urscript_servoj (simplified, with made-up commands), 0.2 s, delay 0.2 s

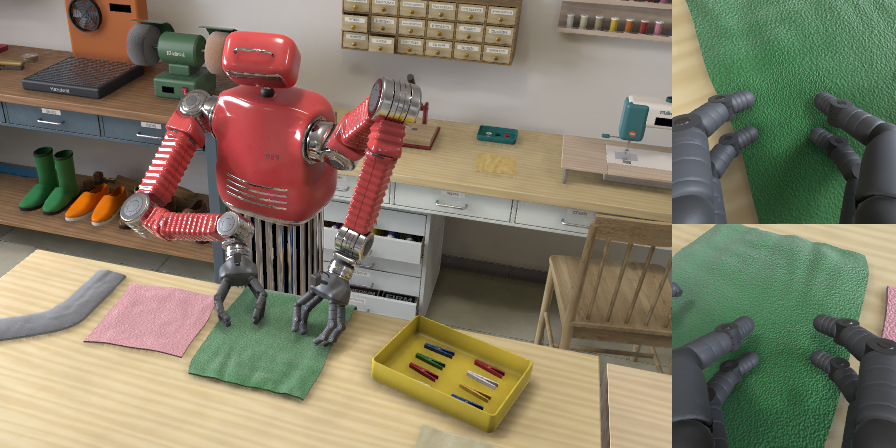R joints 59 1 -80 101 10 -70 147, 496 226 30, 64 52 -56, 63 -78 0, 50, tips 18 -33 147, 18 33 147, -18 33 147, -18 -33 146. L joints -28 144 -20 130 144 23 73, 463 399 28, 60 -12 -79, -21 -98 -1, 51, tips 18 33 147, 18 -33 147, -18 -33 147, -18 33 147. Torso joints 398. Camera 1613 1100 1074, -76 -43 -49, -50 87 2
right: servoj([1.0284, 0.0177, -1.3991, 1.7613, 0.1832, -1.2194, 2.5576])
right: rq_move(153)
right: set_thumb([0.018, -0.033, 0.147])
right: set_index([0.018, 0.033, 0.147])
right: set_middle([-0.018, 0.033, 0.147])
right: set_ring([-0.018, -0.033, 0.146])
left: servoj([-0.4895, 2.5101, -0.3559, 2.2616, 2.5099, 0.3995, 1.2788])
left: rq_move(153)
left: set_thumb([0.018, 0.033, 0.147])
left: set_index([0.018, -0.033, 0.147])
left: set_middle([-0.018, -0.033, 0.147])
left: set_ring([-0.018, 0.033, 0.147])
set_torso([0.398])

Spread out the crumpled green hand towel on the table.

right: servoj([1.0317, 0.0270, -1.3943, 1.8144, 0.1896, -1.2665, 2.5616])
right: rq_move(154)
right: set_index([0.018, 0.034, 0.147])
right: set_middle([-0.018, 0.033, 0.146])
left: servoj([-0.4368, 2.5083, -0.3746, 2.3079, 2.5526, 0.3910, 1.2295])
left: set_thumb([0.018, 0.033, 0.146])
left: set_index([0.018, -0.034, 0.147])
left: set_middle([-0.018, -0.032, 0.147])
left: set_ring([-0.018, 0.035, 0.147])
